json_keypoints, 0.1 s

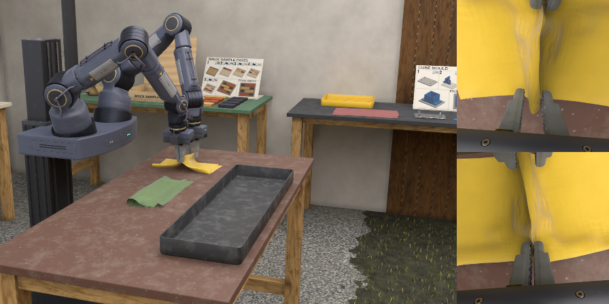R 417 27 45, 1 16 -99, 100 -7 0, 3. L 425 134 38, 0 0 -100, -100 6 0, 20. Base. Camera 1222 -1916 618, -29 92 -25, 95 30 1
{"right": {"points": [415.9, 7.9, 163.5, 405.2, 28.0, 45.1, 428.3, 26.5, 45.0]}, "left": {"points": [424.7, 134.8, 157.7, 404.6, 135.6, 37.7, 444.9, 133.1, 37.7]}, "base": [0.0, 0.0, 0.000]}

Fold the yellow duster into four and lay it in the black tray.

{"right": {"points": [415.9, 8.2, 163.3, 404.3, 28.4, 44.9, 429.4, 26.8, 44.9]}, "left": {"points": [424.3, 133.5, 155.5, 403.3, 135.2, 35.4, 446.6, 132.4, 35.6]}}
